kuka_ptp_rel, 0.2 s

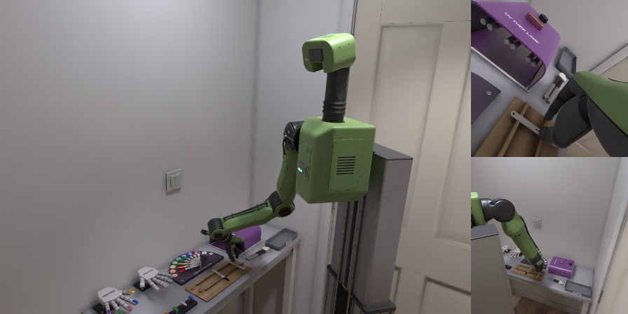R joints -5 24 76 -107 133, 236 -414 53, -14 4 -99, -77 -63 8, 4, tips 15 33 124, 16 60 125, 6 44 74, -10 40 66. Torso joints 919. Base. Camera 563 943 902, -22 -94 -26, -98 22 3

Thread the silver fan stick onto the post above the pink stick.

PTP_REL {A1 1.17, A2 -0.46, A3 -2.22, A4 -0.08, A5 1.28}
GRIP(4.0)
